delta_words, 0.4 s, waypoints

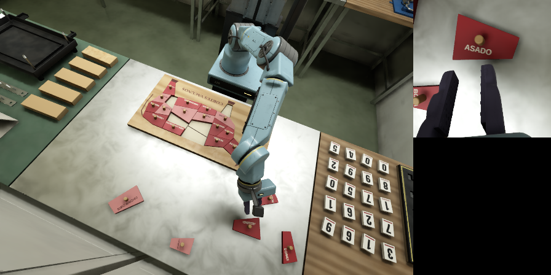R 195 621 96, 15 79 -59, -97 0 -25, 25. Base. Camera 697, 9 87 48, 99 -10 0

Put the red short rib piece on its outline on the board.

R right 3 down 34 near 37 tipnear 2 cw 1 tipright 1 close 1 B500500500
